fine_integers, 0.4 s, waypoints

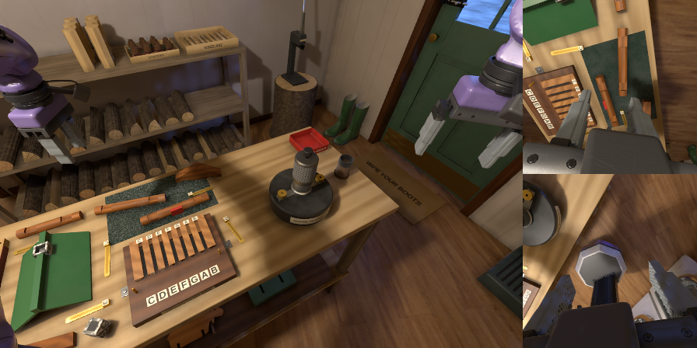R 481 -298 1208, 0 0 -100, -22 -97 0, 94. L 501 478 1129, 0 0 -100, 99 12 0, 46. Base. Camera 130 9 1489, 68 7 -73, 10 -100 0
48141,-29799,120808,-31211,3515,42,9400,50144,47755,112884,20801,23524,34,4646,0,0,0

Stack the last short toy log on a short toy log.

48038,-30020,120804,-31193,3515,31,9400,50269,47568,112882,20814,23536,50,4646,-1,0,489
